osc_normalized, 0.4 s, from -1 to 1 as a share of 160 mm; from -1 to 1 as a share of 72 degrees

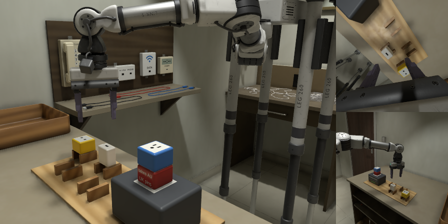R 847 -37 168, -1 0 -100, 92 -39 -1, 70. Camera 1162 596 368, -63 -73 -27, -75 66 1

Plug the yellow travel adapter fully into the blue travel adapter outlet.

[-0.019, -0.515, -0.218, 0.003, -0.003, 0.301, -0.27]
